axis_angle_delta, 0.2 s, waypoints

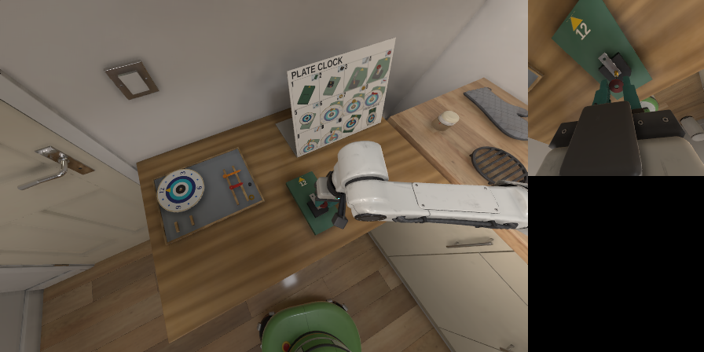R 632 -23 83, 0 0 -100, -22 -98 0, 26. Base. Head -10 64. Camera 503 184 597, 43 -8 -90, -17 -98 0

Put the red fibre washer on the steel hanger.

position: -0.1 -0.1 -0.3; rotation: -0.60 -0.25 -0.76 0.1; gripper: 0.0
base: 0.0 0.0 0.0
